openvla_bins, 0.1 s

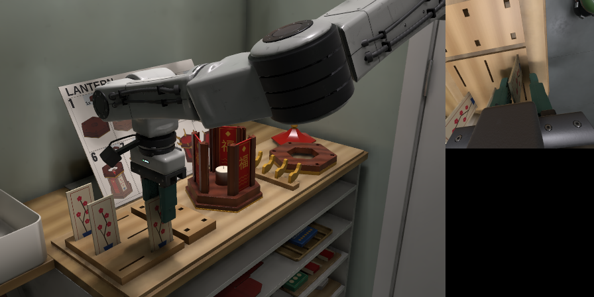R -115 114 849, 0 93 38, 75 24 -61, 32. Base. Camera 527, -1 -93 -38

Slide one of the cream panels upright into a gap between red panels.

128 129 128 128 128 128 1 128 128 128
